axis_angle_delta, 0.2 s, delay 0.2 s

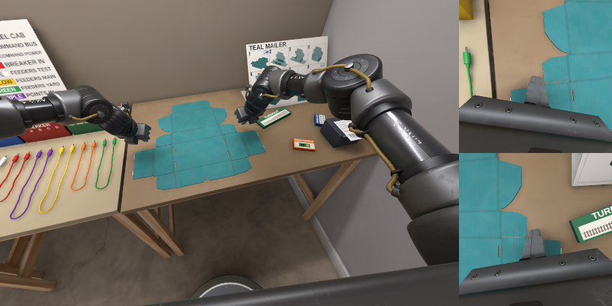R 757 -141 54, 44 16 -88, 34 -94 0, 0. L 697 275 54, 46 -7 -88, -15 -99 0, 0. Base. Camera 125 -9 611, 63 -7 -77, -11 -99 0

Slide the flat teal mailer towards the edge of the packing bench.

right position: 0.3 0.1 -0.2; rotation: -0.45 -0.08 0.89 0.1; gripper: 0.0
left position: 0.2 0.0 -0.1; rotation: -0.13 0.02 -0.99 0.1
base: 0.0 0.0 0.0
